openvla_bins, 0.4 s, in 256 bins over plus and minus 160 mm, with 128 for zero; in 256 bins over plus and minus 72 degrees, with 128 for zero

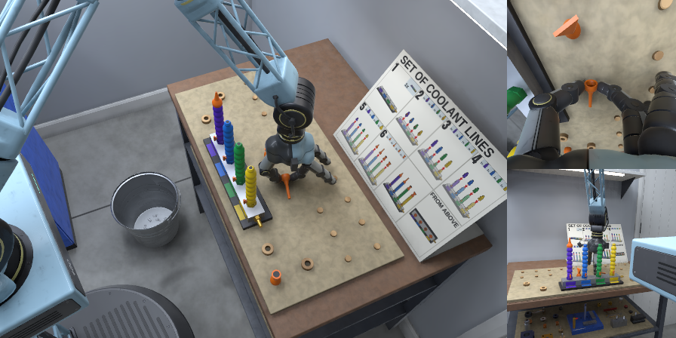R 85 18 1092, 0 55 84, 99 -11 6, 19, tips 0 -23 176, 30 113 167, 0 19 178, -30 113 167. Base. Camera 957, 0 -56 -83

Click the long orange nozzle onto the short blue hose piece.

128 119 115 128 128 128 6 128 128 128 128 122 131 128 128 128 128 127 129 128 128 128
